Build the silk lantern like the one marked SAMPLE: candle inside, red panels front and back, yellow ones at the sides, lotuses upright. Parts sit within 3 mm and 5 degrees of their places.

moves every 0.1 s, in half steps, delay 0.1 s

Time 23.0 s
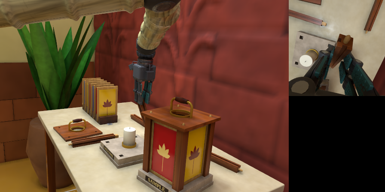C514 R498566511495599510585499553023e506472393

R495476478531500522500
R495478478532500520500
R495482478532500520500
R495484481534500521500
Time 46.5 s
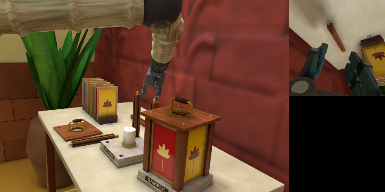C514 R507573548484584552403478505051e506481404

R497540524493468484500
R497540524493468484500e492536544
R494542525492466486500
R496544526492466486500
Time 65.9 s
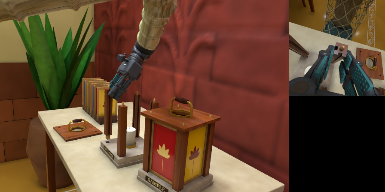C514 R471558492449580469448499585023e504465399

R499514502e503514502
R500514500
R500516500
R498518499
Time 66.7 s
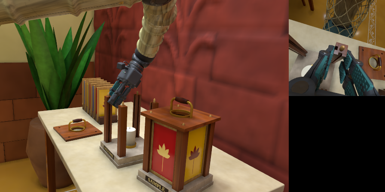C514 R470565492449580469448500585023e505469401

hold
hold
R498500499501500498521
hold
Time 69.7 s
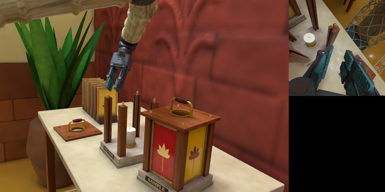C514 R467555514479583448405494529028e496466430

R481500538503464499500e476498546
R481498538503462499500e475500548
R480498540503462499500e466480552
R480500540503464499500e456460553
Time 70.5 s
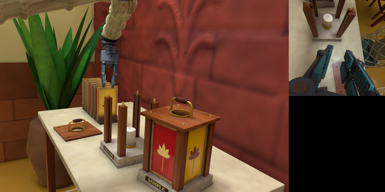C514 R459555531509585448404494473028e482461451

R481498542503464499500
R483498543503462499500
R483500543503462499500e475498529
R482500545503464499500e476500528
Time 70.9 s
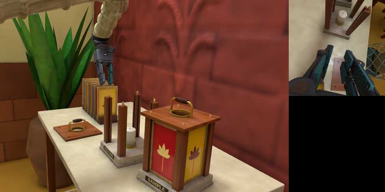C514 R456554541523586454415494447028e476460459

R482498545503464499500e477500526
R481498547503462499500e478502524
R482498545503462499500
R480500544503464499500
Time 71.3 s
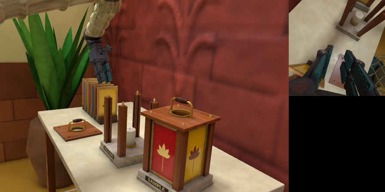C514 R452554551535586464433495425028e470461466

R482500545503464499500
R481500547503462499500e482500517
R481498547503462499500e487504513
R481500547503462499500e493516512
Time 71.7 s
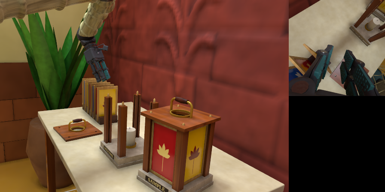C514 R448554561543587476457497410028e465460470

R481500547503462499500e493516512
R481502547503464499500e489510514
R481502547501464498500e483502516
R480502548502462497500e483502516
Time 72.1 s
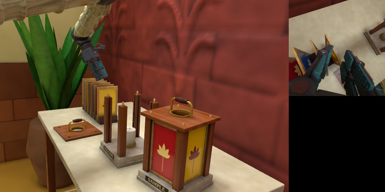C514 R443554572549587490484498401028e463463474

R479502550504462498500
R480502548502462497500
R479502550502464497500e483500513
R478502552503464495500e484506514
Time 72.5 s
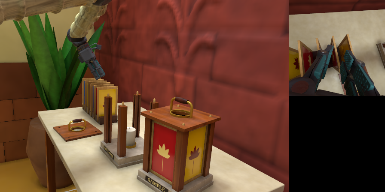C514 R439555583551586505512499401028e458463478

R478504552503462495500e487508513
R476504554503464495500e484506514
R478502552504466493500e484506514
R480502544504470493500e487504510
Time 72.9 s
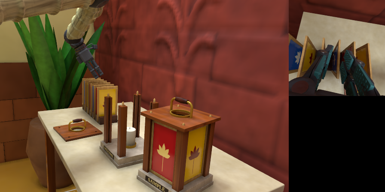C514 R434556595551583520538499408028e454465481

R485502536503476495500e489506510
R491500523504486498500
R494500513503492499500
hold
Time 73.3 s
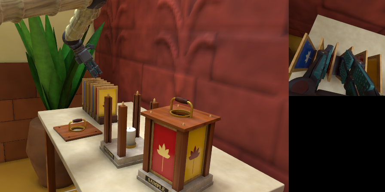C514 R431556601550581530552499414028e452466483

hold
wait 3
R501498498
hold
hold
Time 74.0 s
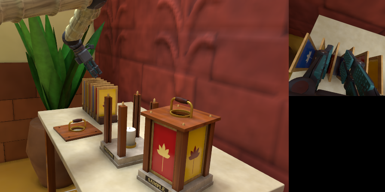C514 R431556602550581530553499415028e452466483

hold
R503520502
R506542501501500498500
R507554504e499532509
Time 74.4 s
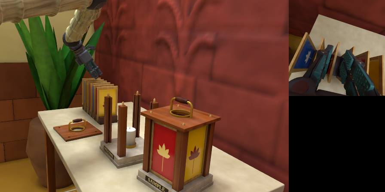C514 R431559602550581530553499415028e452466484

R507552504e502536508
R505542503e500530507
R505528503
R502514501
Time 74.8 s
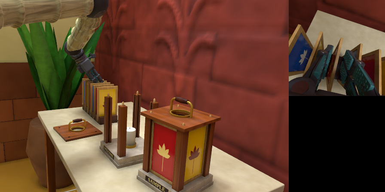C514 R433569603550581531553499415028e452473486

hold
hold
R500500500500500500472
R500500500
hold
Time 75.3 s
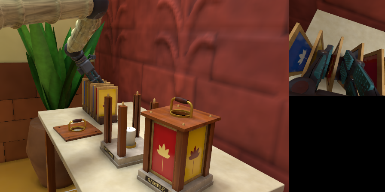C514 R433570603550581531553499415028e451474486

hold
hold
hold
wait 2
R500478500
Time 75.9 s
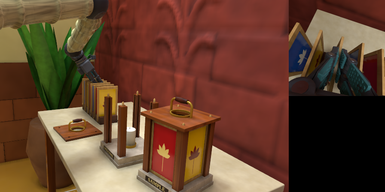C514 R433570603550581531553499415005e451474486

R500452500e504472490
R498434499e506466487
R499426497e504460486
R502410497502504501500e504452482
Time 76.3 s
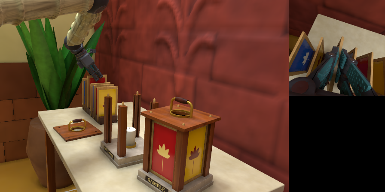C514 R433560603550581531553500415005e452469484

R503400495503508502500e506450478
R507396488505512503500e506446475
R510396483507516504500e508444472
R516400477509520508500e513446468
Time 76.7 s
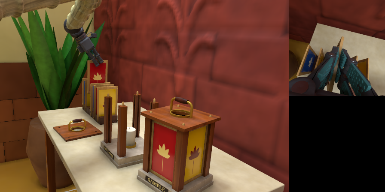C514 R434538601551581530547503412005e453458480

R522402469510524506500e516448463
R529412457510530506500e519452458
R535422447509534508500e521454454
R543434437507536507500e525458452
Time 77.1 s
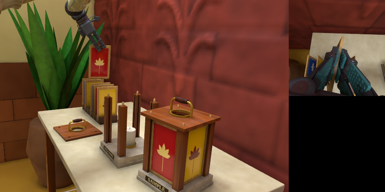C514 R439517593552581527528513405005e457446471

R546446429506536506500e529464450
R551458421501536506500e530468448
R555468414499536506500e531472446
R556478412497534505500e532476444
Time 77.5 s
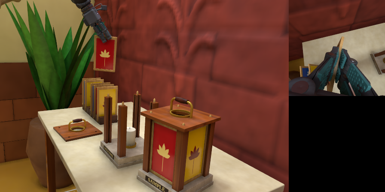C514 R450506577554583516502518402005e463438460

R559484412494532501500e531482446
R558490409492532502500e531484446
R558496409492530502500e530488448
R559498407490530501500e530490448
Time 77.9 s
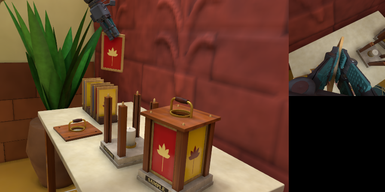C514 R462502557554584500478514404005e470433447

R559502407490530501500e530492448
R558504409490528501500e527494448
R555506410488528500500e513478449
R557506408488530500500e500464451
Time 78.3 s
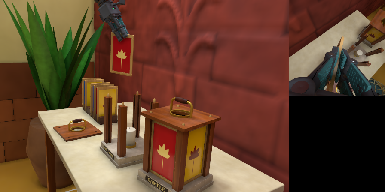C514 R475503537552584484458508410005e477431434

R555506410490530501500e503468450
R555508410492530502500e494462452
R559510407493532500500
R557510408491534499500
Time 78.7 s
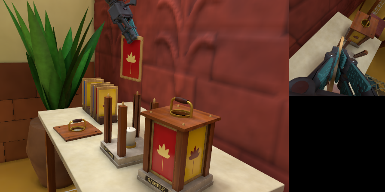C514 R487504517546583467439503421005e477423423

R554512411491534499500e494474461
R553514418494534499500e493476465
R544514428497534498500e508494465
R531520449498526499500
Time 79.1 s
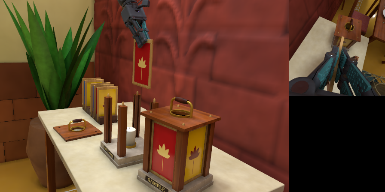C514 R498507498537580453421500439005e477418413

R522522469499516502500
R510514487
R501502498500502500500
hold
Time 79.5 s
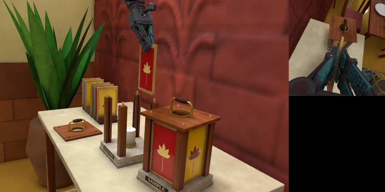C514 R503510492531580449415499447005e479420409

hold
R500510500
R500518500
R500518500
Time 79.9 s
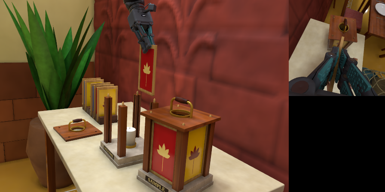C514 R502511492531580449415499447005e479420410

R500516500
R500514500
R500512500
R499512502e508512502
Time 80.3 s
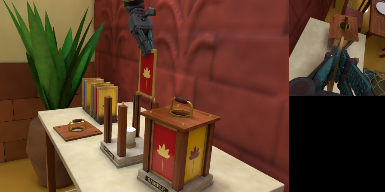C514 R503515492531580449415499447005e480421411

R497512501
R500514500
R500512500
hold
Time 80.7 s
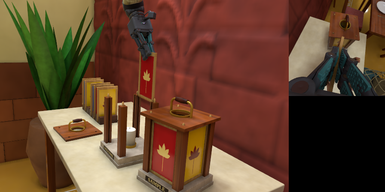C514 R503518492531580449415499447005e481423411

hold
hold
R498520499
R500542500
R500562500e517530515
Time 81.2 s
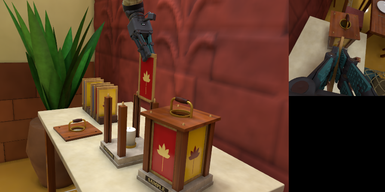C514 R502520492531580449415499447005e482424412

R500572500e520538517
R500576500e518538520
R500576500e517538522
R497578501e517538522
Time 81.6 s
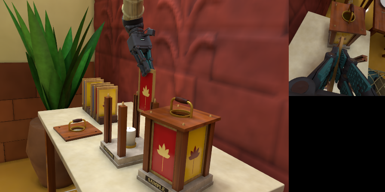C514 R503535492531580449415499447005e485431416

R500578500e515540521
R501574498e514540520
R498570499e514540520
R497556501
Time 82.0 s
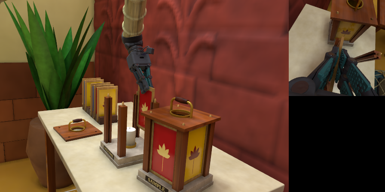C514 R503552492531580449415499447005e489440421

R497544501500500500500
R500530500
R500520500
R500508500
